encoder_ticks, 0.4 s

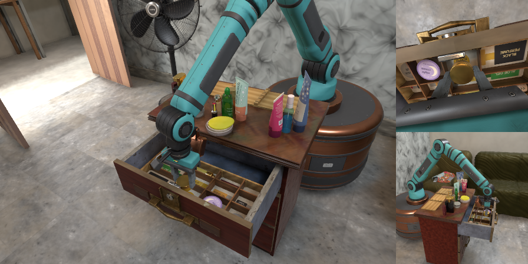R joints -3 38 90 0 50 164, 925 51 539, 1 0 -100, 32 -95 0, 51. Camera 1217 555 1152, -47 -65 -59, -77 63 -8
2009,2485,3077,2049,2621,3919,51

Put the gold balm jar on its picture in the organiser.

2008,2492,3075,2049,2619,3921,48
